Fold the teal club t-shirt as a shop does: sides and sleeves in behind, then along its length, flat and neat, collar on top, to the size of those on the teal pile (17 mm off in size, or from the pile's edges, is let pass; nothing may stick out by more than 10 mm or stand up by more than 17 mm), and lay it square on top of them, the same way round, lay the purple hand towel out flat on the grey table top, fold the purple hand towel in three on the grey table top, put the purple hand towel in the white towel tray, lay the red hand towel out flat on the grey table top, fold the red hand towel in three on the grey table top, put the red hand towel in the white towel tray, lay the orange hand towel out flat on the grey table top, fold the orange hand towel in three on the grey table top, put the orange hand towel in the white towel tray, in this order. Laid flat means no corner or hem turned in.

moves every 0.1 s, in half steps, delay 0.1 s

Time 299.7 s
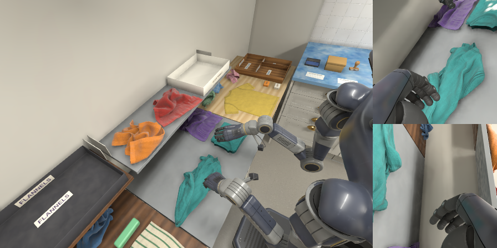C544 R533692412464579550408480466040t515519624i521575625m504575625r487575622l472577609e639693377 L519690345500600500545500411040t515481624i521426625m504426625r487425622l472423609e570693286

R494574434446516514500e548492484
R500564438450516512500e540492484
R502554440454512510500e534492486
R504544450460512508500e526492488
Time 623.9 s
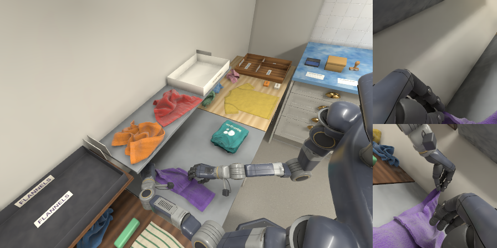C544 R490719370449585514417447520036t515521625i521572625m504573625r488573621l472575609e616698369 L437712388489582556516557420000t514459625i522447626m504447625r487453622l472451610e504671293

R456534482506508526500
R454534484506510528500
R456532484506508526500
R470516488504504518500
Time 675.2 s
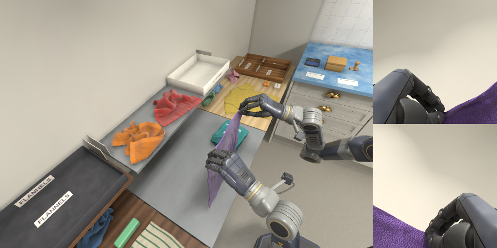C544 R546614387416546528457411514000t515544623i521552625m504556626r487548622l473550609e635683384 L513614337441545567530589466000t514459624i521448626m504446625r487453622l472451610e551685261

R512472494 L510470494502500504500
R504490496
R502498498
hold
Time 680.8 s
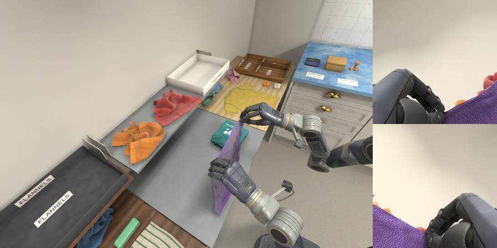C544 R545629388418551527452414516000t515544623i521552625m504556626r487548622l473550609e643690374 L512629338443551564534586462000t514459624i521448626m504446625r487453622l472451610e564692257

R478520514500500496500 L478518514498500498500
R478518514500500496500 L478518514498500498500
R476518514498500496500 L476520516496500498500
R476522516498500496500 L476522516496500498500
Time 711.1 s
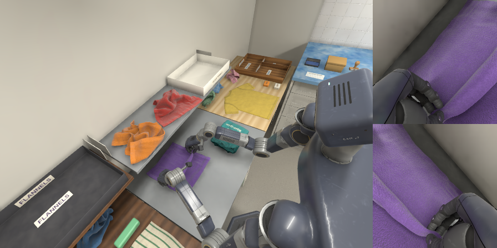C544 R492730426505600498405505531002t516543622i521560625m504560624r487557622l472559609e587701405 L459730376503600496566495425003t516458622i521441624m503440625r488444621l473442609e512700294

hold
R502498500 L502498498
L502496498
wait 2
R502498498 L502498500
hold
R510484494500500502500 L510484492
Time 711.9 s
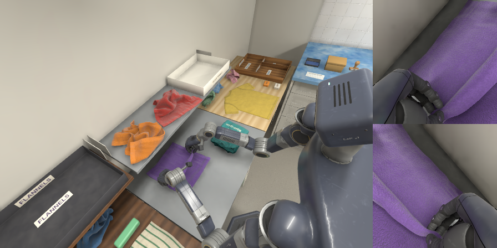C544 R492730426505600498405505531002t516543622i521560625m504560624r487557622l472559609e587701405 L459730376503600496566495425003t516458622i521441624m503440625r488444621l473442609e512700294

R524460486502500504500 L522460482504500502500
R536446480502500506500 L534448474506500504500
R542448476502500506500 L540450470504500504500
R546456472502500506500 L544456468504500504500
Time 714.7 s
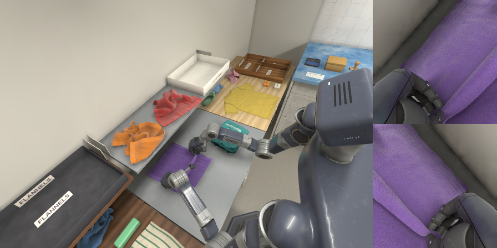C544 R497731423508600497405509531002t516543622i521560624m504560624r487557622l472559609e590702403 L464731373506600494566492425002t516458622i521441624m504440624r488444621l473442609e515701292

R496502502t499493501i500501500m500503501r500505500l500505500 L496502502t499506501i500498500m501497500r500495500l500494500
R494500504t499486502i500506501m500506501r500509500l500507500 L494502502t499514502i500494501m500494501r500491500l500490500
R492498506t499487502i500505501m500505501r500507500l500507500 L492500504m500496501r500493500l500493500
R490498506t499488502i500507501m500506501r500508500l500508500 L490498508t499512501i500492501m500494501r500492500l500492500
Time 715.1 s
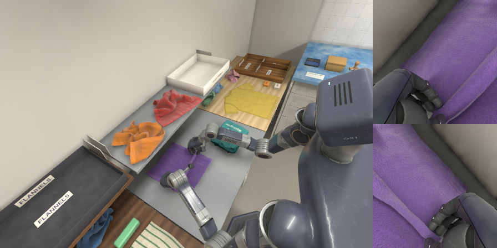C544 R495731425508600497405509531018t515532624i521564625m504565625r487565622l472566609e589701404 L462731374506600494566492425018t515469624i521436625m504436625r488436621l473433609e514700293

R488500508t500494501i500503500m500503500r500504500l500505500 L488498510t500505500i500497500m500497500r500496500l500497500
R486498510t500494500i500506500m500506500r500506500l500506500 L486498510t500506500i500494500m500494500r500494500l500494500
R484498510t500498500i500502500m500502500r500502500l500502500 L484498510t500503500i500498500m500497500r500497500l500497500
R484498510502500502500t500496500i500504500m500504500r500504500l500504500 L484498510t500504500i500496500m500496500r500496500l500496500
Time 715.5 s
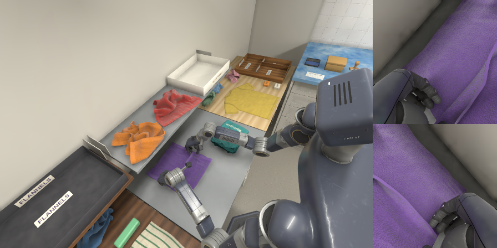C544 R492731427508600497405509531031t515524624i521570625m504570625r487571622l472572609e586699406 L458731376506600494566492425031t515476624i521430625m504430625r488429621l472427609e511698295

R484498512502500504500t500496500i500503500m500503500 L484498510502500502500t500504500i500497500m500497500r500497500l500497500
R482498512502500506500i500503500r500503500l500503500 L482496512504500504500m500497500
R480496512t500497500i500503500m500503500r500502500l500503500 L480496514504500504500t500503500i500497500m500497500r500498500l500498500
R480494514502500504500 L480496514504500504500
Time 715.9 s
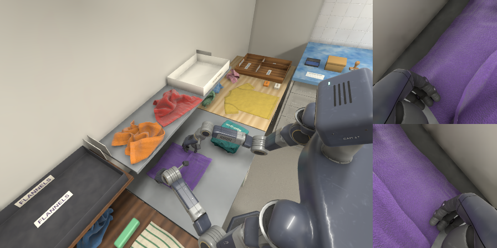C544 R487731430506600498405506531038t515520624i521573625m504573625r487574622l472576609e584698407 L454731379504600496566494425038t515480624i521427625m504426625r488426621l472424609e508697296

R478492514502500506500r500501500 L478492512506500504500r500498500l500498500
R480482514504500514500r500501500 L480482512512500510500r500499500
R484470514508500522500t500499500i500501500m500501500r500501500l500501500 L482470510516500516500t500501500i500499500m500499500r500499500
R486456512510500526500r500501500 L482456510520500518500
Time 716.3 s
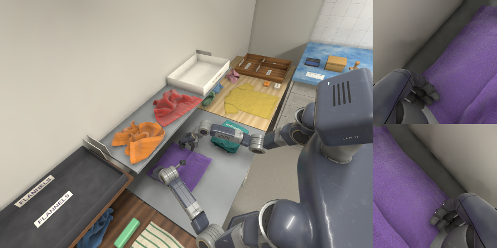C544 R482728433496600501405495531040t515519624i521575625m504575625r487575622l472577609e583697408 L449728382497600504566505425041t515481624i521425625m504425625r488425622l472423609e508696296

R484448512508500526500 L482448510520500518500e500502488
R490466506504500516500 L490464506512500510500
R498488502
hold
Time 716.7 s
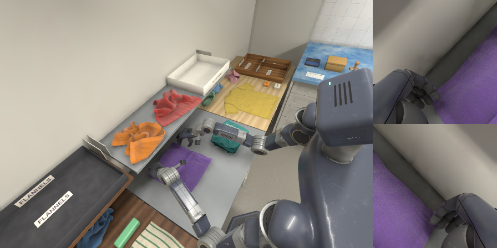C544 R479721435484599505406483531042t515519624i521575625m504576625r487576622l472578609e585698407 L446720384489599513565517426042t515481624i521425625m504424625r488424622l472423609e508697295

hold
R470510514500502498500m500499500l500499500 L472510518i500501500m500501500
R438524530500500496500i500499500r500499500 L444524536498500498500t500499500m500501500r500501500l500501500
R432528534498500496500 L438528538496500498500
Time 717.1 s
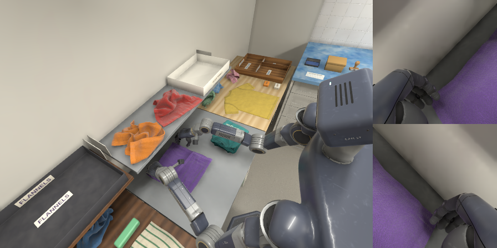C544 R473723438485599505406484531041t515519624i521575625m504575625r487576622l472577609e579694410 L440723388490599512565516426041t515481624i521425625m504425625r488424622l472423609e504693299

R442528530498500496500 L446528534496498498500
R454524526498500492500 L456524530494500494500
R462520522496500488500t500501500 L464520526490500490500
R470518518496500486500 L472520520488500490500
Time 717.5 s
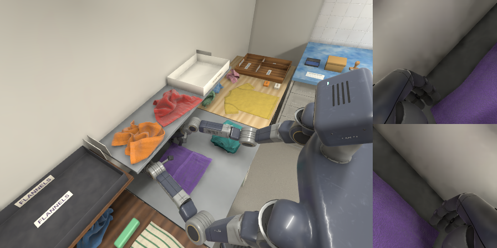C544 R462729445492600502405492531041t515519624i521574625m504575625r487575622l472577609e565683413 L429729395495600506566508425040t515481624i521425625m504425625r488425622l472423609e496682310

R480520512496500486500 L480520514488500492500
R490518506498500492500 L492518506
R500516500 L500514500
R504512498 L504512496500500500500
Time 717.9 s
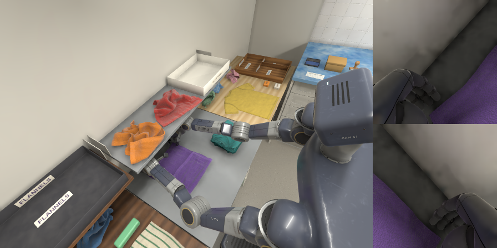C544 R459734447499600500405499531040t515520624i521574625m504575625r487575622l472577609e558675413 L426734397499600501566501425040t515481624i521425625m504425625r488425622l472423609e494675317

R504508496 L504508498
R504506498t501499500
L502504498
Lt501501501
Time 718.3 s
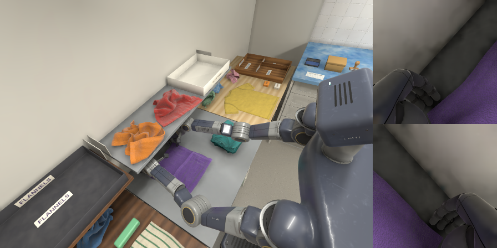C544 R459734447499600501405499531040t514520624i521574625m504575625r487575622l472577609e557675413 L426734397499600501566501425040t514480624i521425625m504425625r488425622l472423609e494675318

Rt501500500r500497500l500497500 Lt501498501i500503500m500502500r500502500l500502500
Rt501505500i500497500m500499500r500494500l500494500 Lt501496500m500501500r500506500l500506500
Rt501502500i500498500m500497500r500499500l500498500 Lt501498500i500502500m500502500r500502500l500502500
Rt501505500i500497500m500498500r500497500l500496500
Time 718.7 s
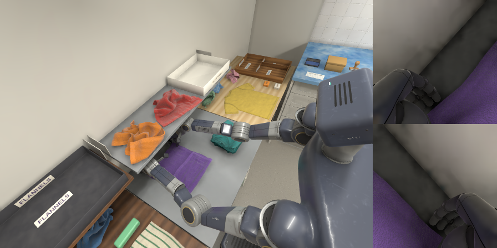C544 R459734447499600501405499531037t514521624i521572625m504574625r487571622l472573610e557675413 L426734397499600501566501425037t514479624i521428625m504427625r488429622l472427610e494674318

Rt501502500i500497500m500497500r500499500l501500500 Lt501497500i500502500m500503500r500501500l500500499
Rt501503500m500499500r500496500l500496500 Lt501496500m500501500r500505500l500505500
Rt501508498i500496499m500498499r500496500l500496500 Lt501497500m500502500r500501500l500501500
Rt501502500i500499500m500499500r500498500l500498500 Lt501495499i500503500r500505500l500505500
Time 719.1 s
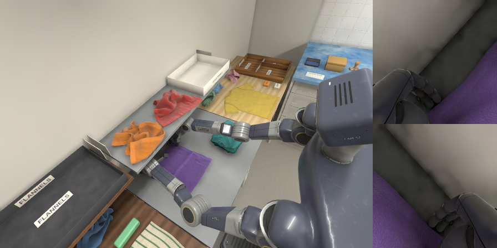C544 R459734447499600500405499531032t515523624i521569625m504571625r487568622l472569610e557675413 L426734397499600501566501425034t515478625i521430625m504429625r488432622l472430609e494674318

Rt501506499i500497499m500498499r500497500l500498500 Lt501490498i500505499m500503499
Rt501509499i500495499m500497500l500498500 Lt501488497i500506498m500503499
Rt501512498i500493499 Lt501489498i500505499m500504499r500502500l500502500
R504504498t501510498m500497500r500498500l500498500 Lt501492498i500504499r500502500l500502500
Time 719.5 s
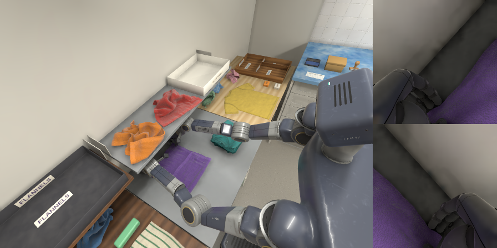C544 R459735447499600500405499531019t516532623i521564624m504568625r487565622l472567610e557675412 L426735397499600501566501425018t516467622i521436624m504432624r488435622l472433609e494675318

Rt500507498i500495499m500496499r500497500l500497500 Lt500494499i500504500m500503500
Rt500505499i500496499m500496499r500497500l500496500 Lt500495499m500503500r500502500l500502500
Rt500504499i500496499m500496499r500497500 Li500503500m500503500r500502500l500502500
Rt500503500l500498500 Lt500497499i500504499m500503499r500503500l500503500
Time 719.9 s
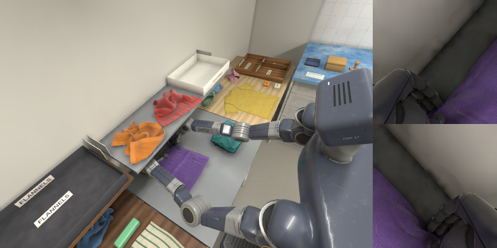C544 R459735447499600500405499531008t516539621i521559623m504564624r487562622l472563610e557675412 L426735397499600501566501425009t516462621i521439624m504435624r488438622l472436609e495675318

Rt500503500i500497500m500498500r500498500l500498500 Lt500496499m500503499r500503500l501503500
Rr500498500 Li499504499
Rt500503499i500497499m500498500r500498500l500498500 Lm500503500
Rt500504499i499496499m500497500r500497500l500498500 Lr500501500l500501500
Lt500496499
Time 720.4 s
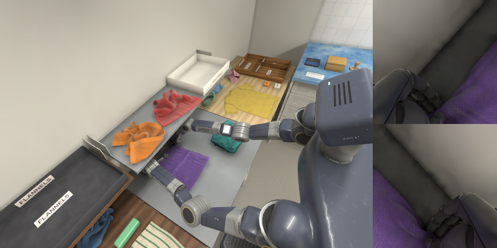C544 R459735447499600500405499531005t516540621i521558624m504562624r487559622l472561610e557675412 L426735397499600501566501425007t517461621i520441624m504437624r488441622l473439609e495675318

Li500504499r500501500l500501500
Rt500505499i500495499m500497500r500499500l501498500 Lt500495499m500503499r500501500l500501500
hold
Rr500499500 Lr500501500l500501500
Rt500506498i500494498m501497499r500498500l500498500 Li500504499m500503499r500501500l500501500
Rt500507498 Lt500494498
Lr500501500
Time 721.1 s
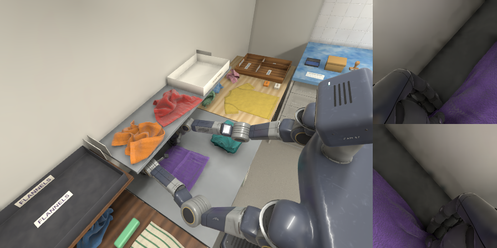C544 R459735447499600501405498531003t516540622i521557624m504559625r487555622l473556610e557675412 L426735397499600501566501425006t517461622i521441624m504438624r488443622l473441609e495675318

Rm500497499
hold
Rr500499500 Li500505499
hold
Lm500503500l500501500
R504502498 L504500498m500504499r500501500
R508492498502500508500 L506490494506500506500
R514480496506500516500 L510480490514500512500t500493498l500501500
R520472492508500520500i500493499m500497499l500499500 L516472490516500514500r500501500
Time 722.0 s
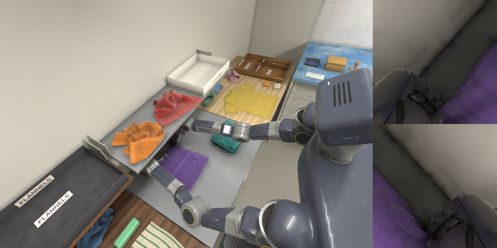C544 R459734447495600502405495531002t517541622i521557624m504558625r487554622l473556610e562681413 L427734396496600504566505425003t517460622i521443624m504441624r488444622l472442609e496680313

R520468488508500522500e552544502 L518468490518500514500i500504499
R520470488508500524500t500507498 L518470486518500516500m500502500r500501500l500501500
R520470488508500524500i499493498m500498500r500499500l500499500 L518472486520500518500t500494498i500505498
R522470486508500526500t500508497i499493497r500498500 L522470486522500518500m501503500r500501500
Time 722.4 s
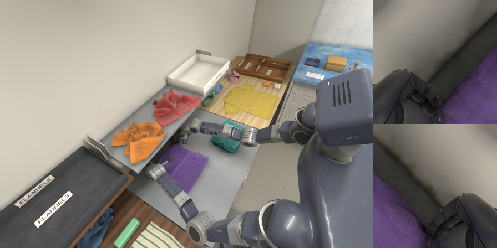C544 R463726445476597509408474530000t516541622i521557626m504556624r487553622l472555610e575691412 L430726394482597519564526428002t517459622i521443625m504441624r488445622l472443609e502690303

R524470484508500526500t500509497i499492497m500498500l500498500 L524470484520500518500l500501500
R528472482508500526500 L526470480520500518500e538534462
R532472482508500524500r500499500 L530470478520500516500i499506498
R536470478506500520500m500498499 L536470476516500514500
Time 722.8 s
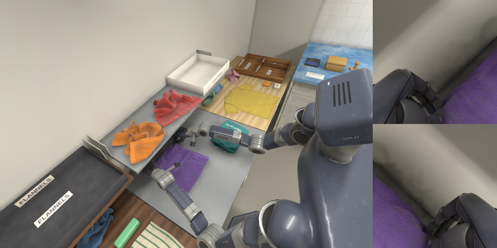C544 R467721442459590514414457529000t516542622i521557626m504555624r487552622l472554610e586700405 L434720391471590532560543433001t517458622i521443625m505443624r488445622l472444609e512699294

R542468472506500516500 L542468472514500512500r500501500
R550468468506500514500 L548468466512500510500t500494498
R556470464504498514500 L554470464510500510500
R558478460504498514500 L558478462510500510500
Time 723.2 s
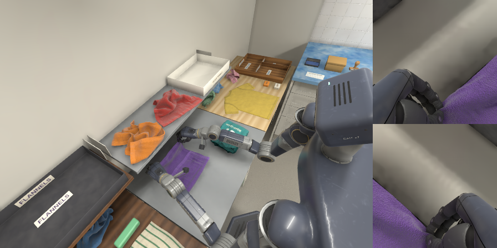C544 R477713436448584518421445526000t516542622i521557626m504555624r487551622l472553610e597706395 L443713385463583541556555438000t516458621i520442625m505443624r488446622l472444609e525706288

R556486462504500514500 L558486462510502508500
R554498464 L556500464506502504500
R552512464 L552512466502500502500
R552528464500500500500 L552526466
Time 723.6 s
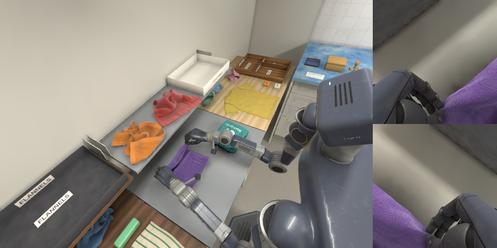C544 R489711428442579520425439525000t516542622i521557626m504555624r487551622l472553610e608710381 L456711377459579546552561441000t516458621i520442625m505443624r488446622l472444609e543709284

R548534468 L548532468
R530522480 L530522480i500507498
L510508492
hold
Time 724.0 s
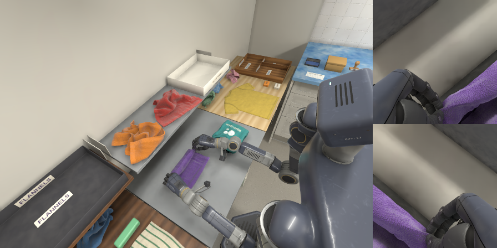C544 R497717422442579520425438525000t516542622i521557626m504555624r487551622l472553610e613710371 L464716372459579546552562441000t516458622i521442625m505443624r488446622l472444609e555710284

R500500500 Lt500494498m500502499l500501500
hold
hold
R504498498 L504498498
